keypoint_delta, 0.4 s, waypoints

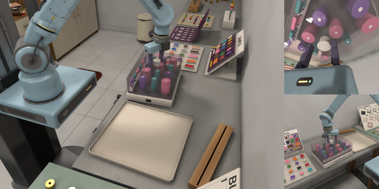R 81 490 907, 0 100 0, 80 0 60, 50. Camera 633, 0 61 79, 100 0 0

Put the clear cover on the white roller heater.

R502425502482499486517499513
